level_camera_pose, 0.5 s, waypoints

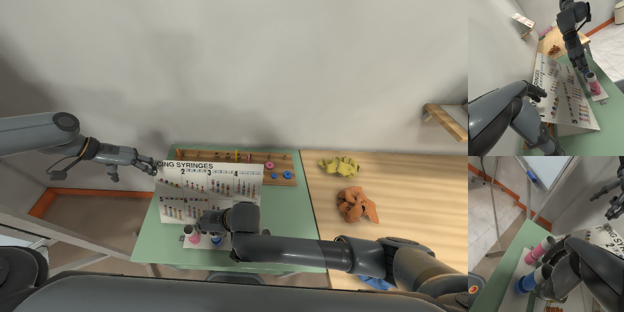R -72 645 167, 1 100 2, -96 1 27, 44, tips 17 16 123, 26 77 124, 6 77 125, -13 40 66. L -332 497 309, 0 100 0, -96 0 -29, 96, tips 17 13 122, 29 -106 123, 6 -107 125, -13 -40 66. Base. Camera 785, 0 79 62, 100 0 0
R482661292501600502404501527044t500500500i500500500m500500500r500500500 L417624327500600500404500471096t500500500i500500500m500500500r500500500 B500500500

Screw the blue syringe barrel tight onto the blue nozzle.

R482661292500600501428501430044r500500499
